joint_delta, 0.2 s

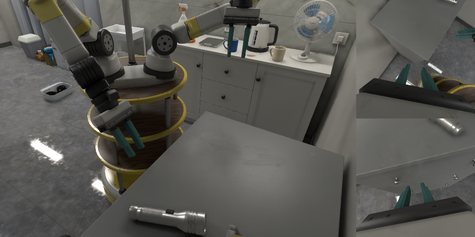R joints 23 36 34 111 -19 12 -28, 667 -36 170, 41 40 -82, 70 -71 0, 32. L joints 86 63 124 108 -63 95 9, 494 341 381, 31 -14 -94, -40 -92 0, 36. Camera 1225 -28 654, -81 18 -56, 22 98 0

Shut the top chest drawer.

done
